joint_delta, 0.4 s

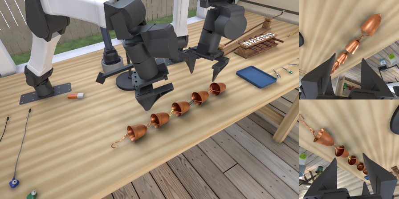R joints 44 40 57 72 77 -30, 373 26 93, -1 30 -95, -97 24 8, 75. L joints 9 5 101 65 76 -47, 355 242 107, 10 -26 -96, 84 54 -6, 75. Camera 793 -101 470, -71 24 -66, 37 93 -6

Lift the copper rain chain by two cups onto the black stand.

R492609330571435258500 L483511529469443289500
